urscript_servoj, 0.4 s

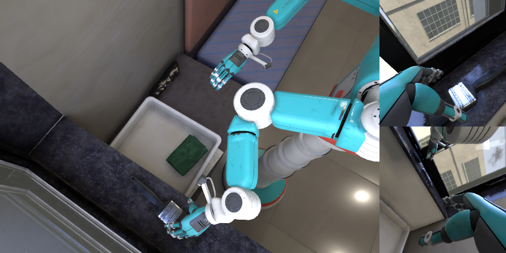R joints 87 22 -113 94 0 1 71, 345 95 441, 24 44 -86, 6 88 47, 61, tips 10 -4 82, 14 67 83, 3 66 83, -8 67 80, -19 66 69. L joints 71 1 103 114 -16 -70 -37, 258 447 431, 52 2 -85, -14 -98 -11, 63, tips 10 8 81, 14 -69 82, 3 -70 83, -8 -70 80, -19 -69 68. Torso joints 505. Camera 240 450 1031, 18 -31 -93, -85 -53 2
servoj([1.5242, 0.3812, -1.9669, 1.6420, 0.0000, 0.0136, 1.2466]) # right
rq_move(10) # right
set_thumb([0.010, -0.004, 0.082]) # right
set_index([0.014, 0.067, 0.083]) # right
set_middle([0.003, 0.066, 0.083]) # right
set_ring([-0.008, 0.067, 0.080]) # right
set_little([-0.019, 0.066, 0.069]) # right
servoj([1.2442, 0.0093, 1.7900, 1.9824, -0.2754, -1.2273, -0.6375]) # left
rq_move(0) # left
set_thumb([0.010, 0.008, 0.081]) # left
set_index([0.014, -0.069, 0.082]) # left
set_middle([0.003, -0.070, 0.083]) # left
set_ring([-0.008, -0.070, 0.080]) # left
set_little([-0.019, -0.069, 0.068]) # left
set_torso([0.505])

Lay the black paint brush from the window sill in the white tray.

servoj([1.5447, 0.3463, -2.0000, 1.6007, -0.0174, 0.0652, 1.2284]) # right
rq_move(8) # right
set_thumb([0.010, -0.005, 0.082]) # right
servoj([1.2492, 0.0133, 1.7889, 1.9583, -0.3014, -1.1923, -0.6145]) # left
